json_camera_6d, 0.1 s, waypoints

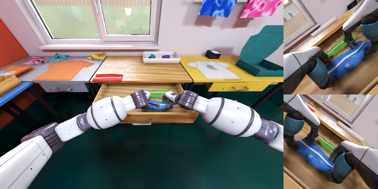R 190 78 727, -3 61 79, -16 -78 60, 46, tips 21 24 153, 30 91 155, 6 91 154. L 32 75 731, 2 62 78, -17 77 -61, 46, tips 21 -24 153, 30 -91 155, 5 -91 154. Base. Head 0 42. Camera 1221, 0 -74 -67
{"right": {"position": [0.190, 0.078, 0.727], "rotation": [-0.986, 0.107, -0.125, -0.161, -0.782, 0.603], "gripper": 0.046, "thumb": [0.021, 0.024, 0.153], "index": [0.030, 0.091, 0.155], "middle": [0.006, 0.091, 0.154]}, "left": {"position": [0.032, 0.075, 0.731], "rotation": [0.986, 0.119, -0.120, -0.168, 0.774, -0.610], "gripper": 0.046, "thumb": [0.021, -0.024, 0.153], "index": [0.030, -0.091, 0.155], "middle": [0.005, -0.091, 0.154]}, "base": [0.000, 0.000, 0.000], "head": [0.001, 0.732]}

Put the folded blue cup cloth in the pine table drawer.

{"right": {"position": [0.188, 0.083, 0.719], "rotation": [-0.987, 0.105, -0.126, -0.162, -0.747, 0.645], "gripper": 0.046, "thumb": [0.022, 0.024, 0.153], "index": [0.030, 0.091, 0.155], "middle": [0.005, 0.091, 0.154]}, "left": {"position": [0.032, 0.078, 0.722], "rotation": [0.986, 0.120, -0.120, -0.169, 0.743, -0.647], "gripper": 0.046, "thumb": [0.022, -0.025, 0.153], "index": [0.030, -0.091, 0.155], "middle": [0.006, -0.091, 0.154]}, "base": [0.000, 0.000, 0.000], "head": [-0.005, 0.735]}
